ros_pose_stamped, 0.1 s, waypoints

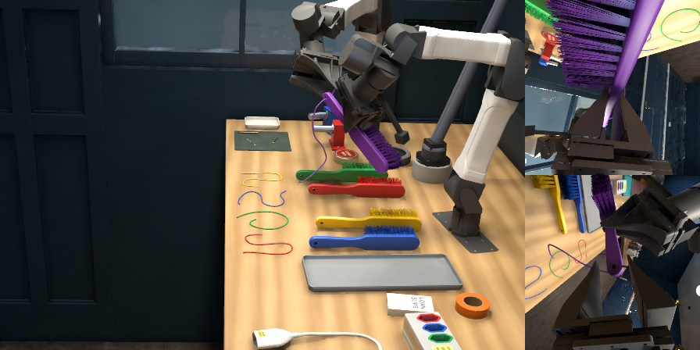R 322 96 275, 18 88 -44, -13 46 88, 42. L 313 184 222, 25 -66 -71, 93 38 -2, 12. Camera 918 1693 812, -24 -88 -40, -97 25 4
right_pose: {position: {x: 0.3219, y: 0.0957, z: 0.2752}, orientation: {x: -0.011, y: 0.847, z: 0.519, w: 0.111}}
right_gripper: {position: 0.0420}
left_pose: {position: {x: 0.3135, y: 0.1838, z: 0.2223}, orientation: {x: 0.512, y: 0.770, z: -0.220, w: 0.310}}
left_gripper: {position: 0.0115}

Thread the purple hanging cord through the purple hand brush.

right_pose: {position: {x: 0.3219, y: 0.0958, z: 0.2732}, orientation: {x: -0.013, y: 0.847, z: 0.520, w: 0.109}}
right_gripper: {position: 0.0418}
left_pose: {position: {x: 0.3134, y: 0.1846, z: 0.2217}, orientation: {x: 0.511, y: 0.772, z: -0.218, w: 0.308}}
left_gripper: {position: 0.0017}
